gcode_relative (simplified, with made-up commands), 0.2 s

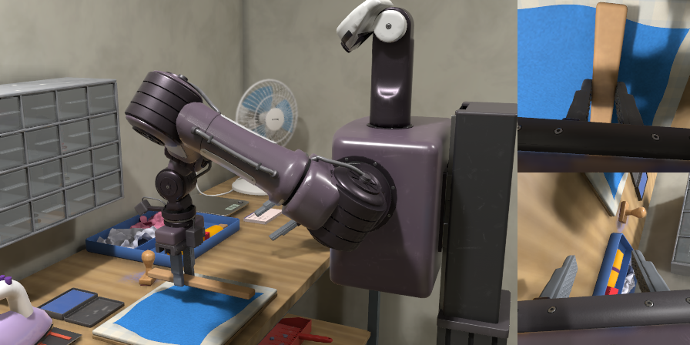R 391 -252 926, 65 57 -50, 38 33 87, 66. L 457 45 897, -1 -5 -100, -9 -99 5, 27. Base. Camera -146 1047 1405, 38 -89 -24, -92 -39 -1

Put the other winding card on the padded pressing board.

T2 G91 G1 X-0.6 Y0.4 Z-5.1 A0.0 B0.0 C0.0 S21.3
